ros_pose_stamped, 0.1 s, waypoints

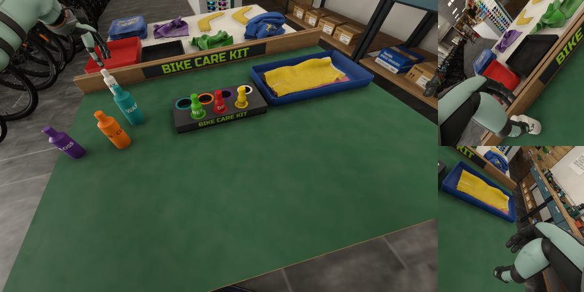R 556 -255 162, 0 0 -100, 99 -12 0, 36, tips 13 15 105, 18 64 106, 3 64 105. L 713 505 135, 0 -1 -100, -95 -32 1, 41, tips 12 -13 105, 18 -66 106, 3 -66 105. Base. Camera 274 21 356, 58 20 -79, 21 -97 -9
right_pose: {position: {x: 0.5558, y: -0.2548, z: 0.1615}, orientation: {x: -0.749, y: -0.663, z: 0.000, w: 0.002}}
right_gripper: {position: 0.0364}
right_thumb: {thumb_x: 0.0125, thumb_y: 0.0149, thumb_z: 0.1047}
right_index: {index_x: 0.0176, index_y: 0.0638, index_z: 0.1056}
right_middle: {middle_x: 0.0033, middle_y: 0.0640, middle_z: 0.1051}
left_pose: {position: {x: 0.7125, y: 0.5045, z: 0.1351}, orientation: {x: 0.811, y: -0.584, z: 0.003, w: 0.007}}
left_gripper: {position: 0.0411}
left_thumb: {thumb_x: 0.0125, thumb_y: -0.0126, thumb_z: 0.1049}
left_index: {index_x: 0.0177, index_y: -0.0662, index_z: 0.1058}
left_middle: {middle_x: 0.0032, middle_y: -0.0663, middle_z: 0.1054}
base: {forward: 0.0000, left: 0.0000, turn_left: 0.000}

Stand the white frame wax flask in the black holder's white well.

right_pose: {position: {x: 0.5558, y: -0.2553, z: 0.1614}, orientation: {x: -0.752, y: -0.660, z: -0.003, w: 0.005}}
right_gripper: {position: 0.0367}
right_thumb: {thumb_x: 0.0126, thumb_y: 0.0146, thumb_z: 0.1047}
right_index: {index_x: 0.0176, index_y: 0.0632, index_z: 0.1055}
right_middle: {middle_x: 0.0034, middle_y: 0.0622, middle_z: 0.1050}
left_pose: {position: {x: 0.7171, y: 0.5307, z: 0.1262}, orientation: {x: 0.814, y: -0.581, z: 0.002, w: 0.002}}
left_gripper: {position: 0.0406}
left_thumb: {thumb_x: 0.0126, thumb_y: -0.0123, thumb_z: 0.1049}
left_index: {index_x: 0.0176, index_y: -0.0657, index_z: 0.1058}
left_middle: {middle_x: 0.0033, middle_y: -0.0664, middle_z: 0.1054}
base: {forward: 0.0002, left: 0.0004, turn_left: 0.000}
